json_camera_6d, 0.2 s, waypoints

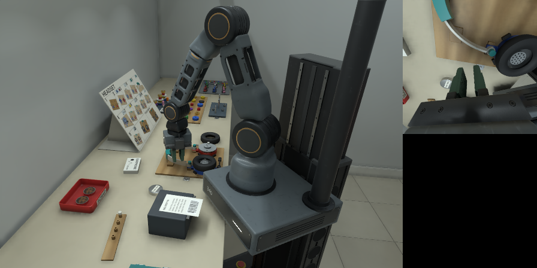R -89 85 1061, -2 90 44, 96 -10 25, 18. Base. Camera 621, 3 -90 -44
{"arm": {"position": [-0.089, 0.085, 1.061], "rotation": [-0.270, -0.430, 0.862, 0.963, -0.104, 0.250], "gripper": 0.018}, "base": [0.000, 0.000, 0.000]}

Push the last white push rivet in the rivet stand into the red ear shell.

{"arm": {"position": [-0.117, 0.105, 1.019], "rotation": [-0.353, -0.423, 0.834, 0.935, -0.134, 0.327], "gripper": 0.018}, "base": [0.000, 0.000, 0.000]}
